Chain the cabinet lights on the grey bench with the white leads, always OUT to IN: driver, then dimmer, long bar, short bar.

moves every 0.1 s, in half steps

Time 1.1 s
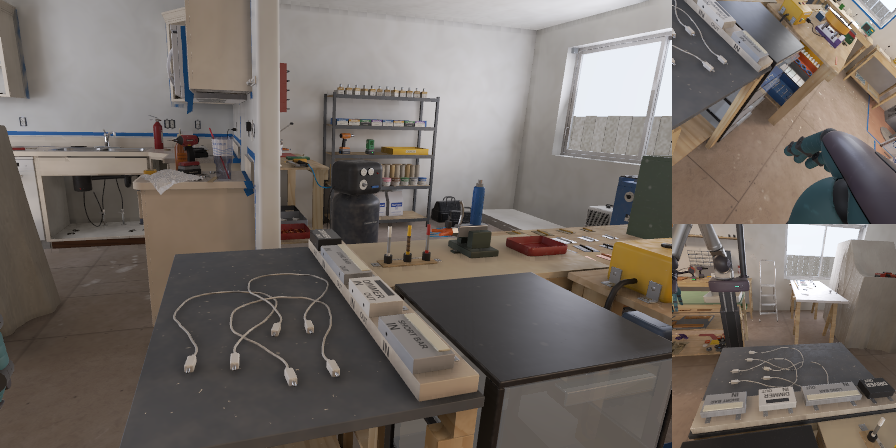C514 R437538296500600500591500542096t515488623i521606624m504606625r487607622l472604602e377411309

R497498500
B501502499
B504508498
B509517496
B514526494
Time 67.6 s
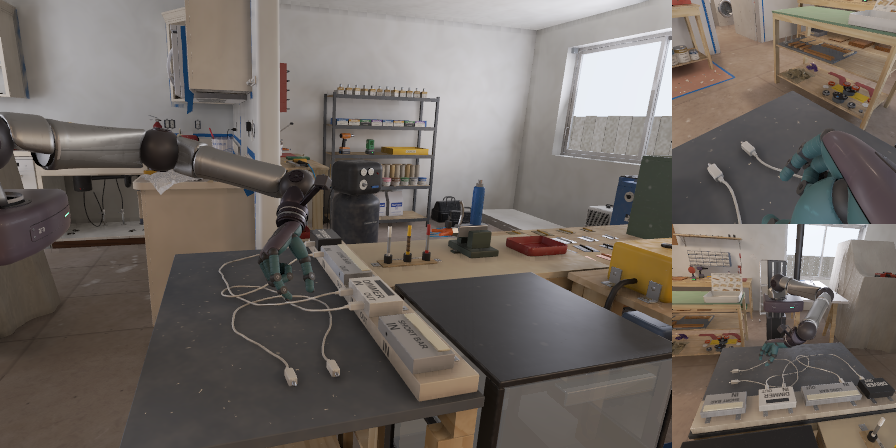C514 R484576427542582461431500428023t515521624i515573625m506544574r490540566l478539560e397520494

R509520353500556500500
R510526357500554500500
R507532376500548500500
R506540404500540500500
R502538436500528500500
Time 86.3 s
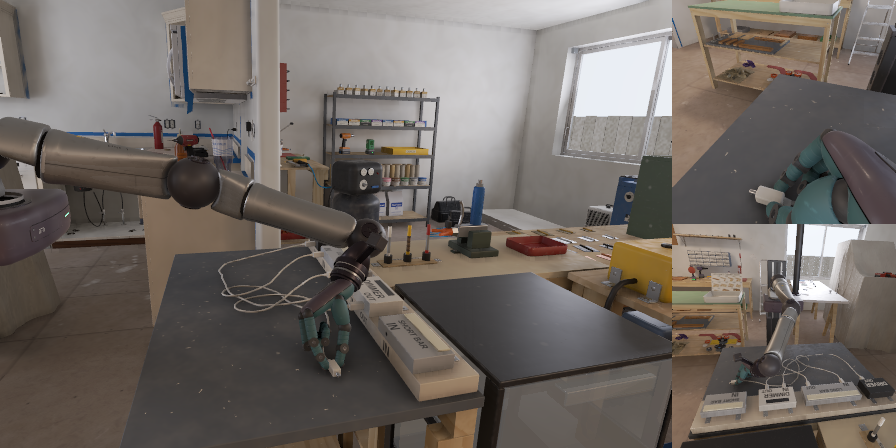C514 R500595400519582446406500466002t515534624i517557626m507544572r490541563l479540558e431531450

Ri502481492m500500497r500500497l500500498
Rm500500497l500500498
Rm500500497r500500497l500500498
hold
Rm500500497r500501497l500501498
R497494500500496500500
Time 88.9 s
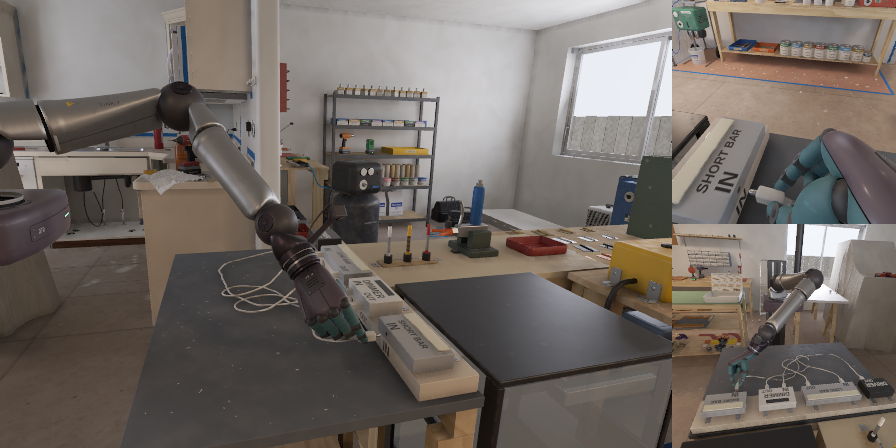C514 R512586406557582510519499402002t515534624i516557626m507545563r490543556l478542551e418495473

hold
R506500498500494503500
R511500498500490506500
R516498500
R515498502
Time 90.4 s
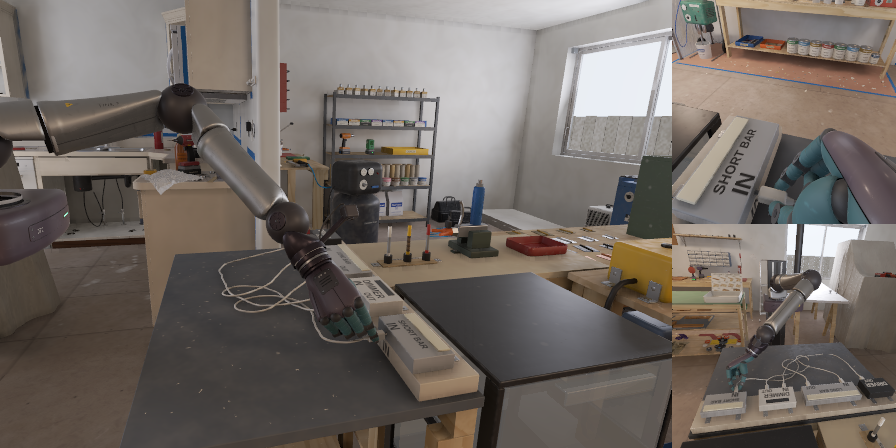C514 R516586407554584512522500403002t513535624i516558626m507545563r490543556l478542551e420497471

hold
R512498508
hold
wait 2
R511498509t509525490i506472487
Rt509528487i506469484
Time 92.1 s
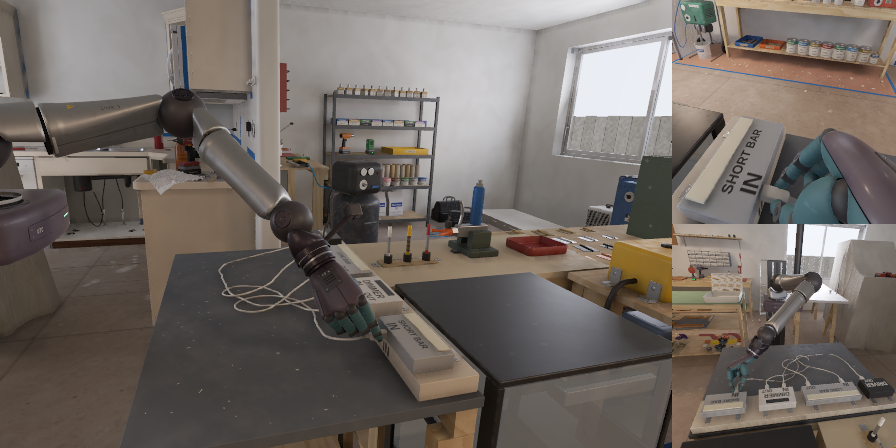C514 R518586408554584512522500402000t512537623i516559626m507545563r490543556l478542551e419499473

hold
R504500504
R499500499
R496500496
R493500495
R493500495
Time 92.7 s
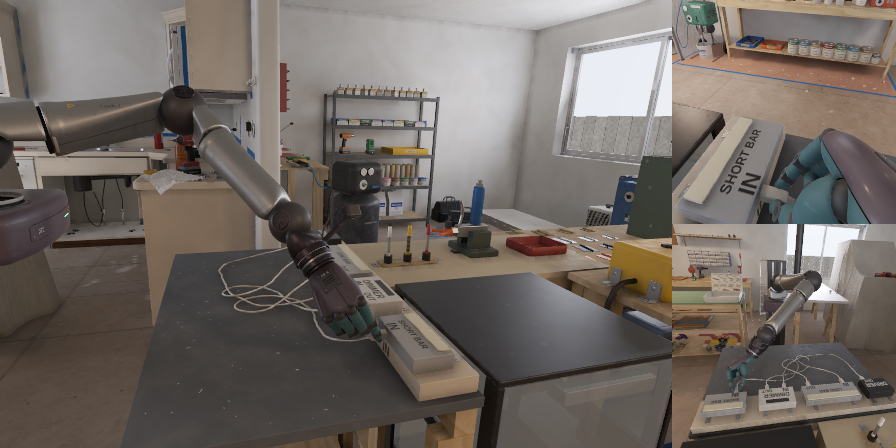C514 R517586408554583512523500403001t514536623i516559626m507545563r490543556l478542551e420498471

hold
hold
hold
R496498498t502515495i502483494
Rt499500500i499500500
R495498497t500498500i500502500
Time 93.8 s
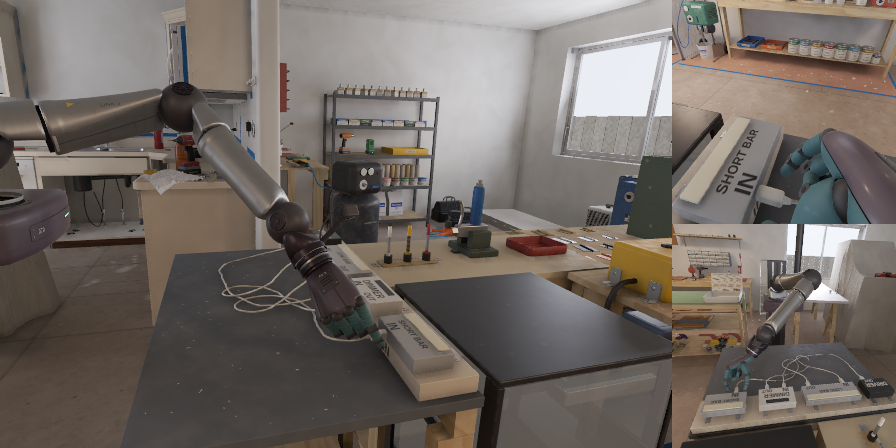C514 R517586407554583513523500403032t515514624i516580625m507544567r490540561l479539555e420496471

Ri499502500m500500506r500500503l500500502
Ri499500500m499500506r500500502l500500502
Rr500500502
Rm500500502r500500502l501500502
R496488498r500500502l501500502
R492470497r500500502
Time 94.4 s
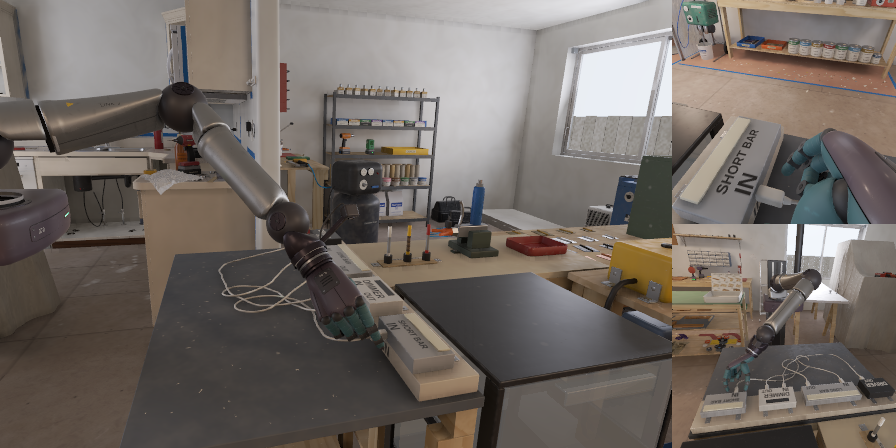C514 R517586407554583513523500403034t515513624i515580625m506543574r490540564l479539558e420496471

R481440493l500500501
R465414488r500500501l500500501
R449392484
R433382479
R429390480
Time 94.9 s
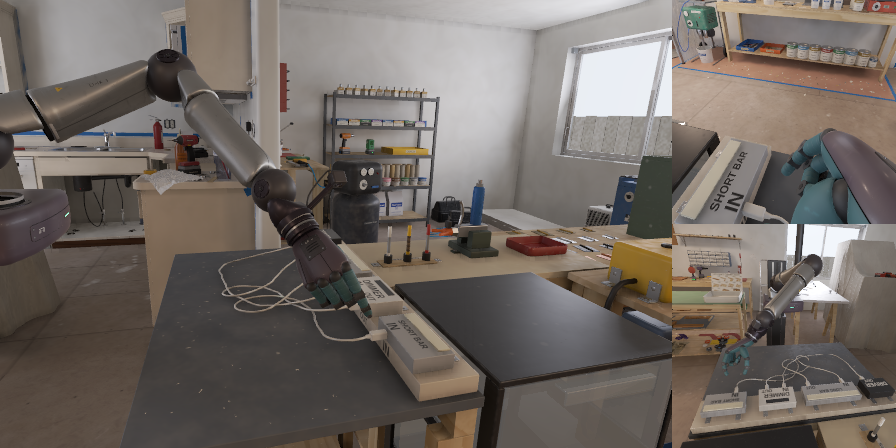C514 R511571406554583513523500403034t515513624i515580625m506543574r490540566l479539560e414478470

R433408479
R449438484
R469466490
hold
hold
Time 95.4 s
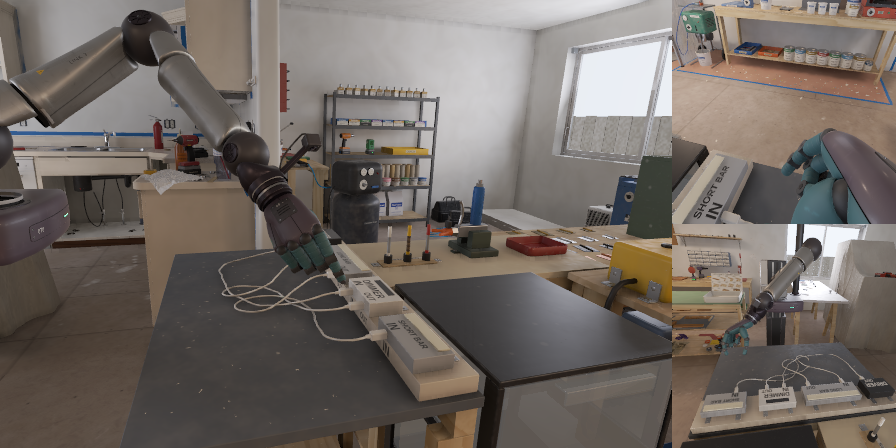C514 R500556403554583513523500403034t515513624i515580625m506543574r490540566l479539560e406464467

hold
hold
hold
hold
hold
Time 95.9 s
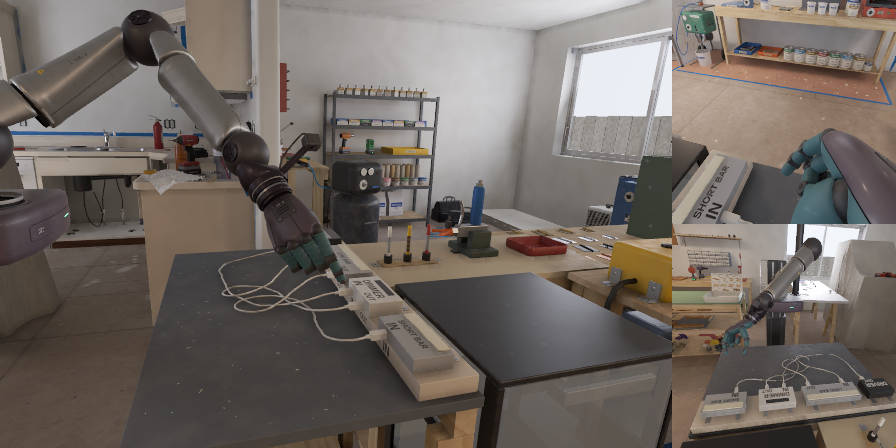C514 R500556403554583513523500403034t515513624i515580625m506543574r490540566l479539560e406464467

hold
hold
hold
hold
hold
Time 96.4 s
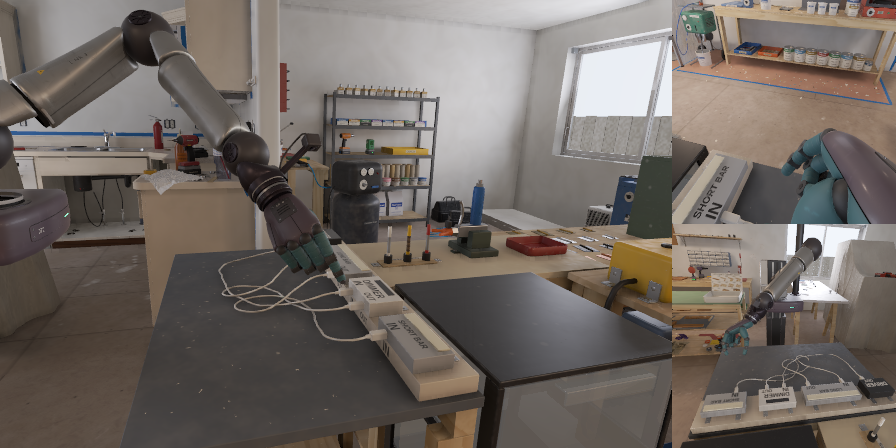C514 R500556403554583513523500403034t515513624i515580625m506543574r490540566l479539560e406464467

done
